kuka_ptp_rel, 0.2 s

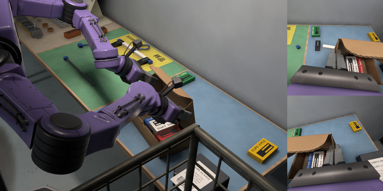R joints 100 75 59 122 16 43 59, 563 -276 957, 78 15 -61, 20 -98 2, 6. L joints 73 9 86 98 -14 108 58, 542 -66 957, 79 2 -61, 1 -100 -2, 6. Torso joints 787. Base. Camera 149 -969 1632, 29 74 -60, 93 -36 1

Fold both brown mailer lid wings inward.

R: PTP_REL {A1 -4.72, A2 0.46, A3 0.63, A4 2.52, A5 -16.06, A6 4.67, A7 11.93}
R: GRIP(5.5)
L: PTP_REL {A1 0.79, A2 -3.24, A3 -4.69, A4 -1.27, A5 -6.61, A6 5.48, A7 4.89}
L: GRIP(3.6)
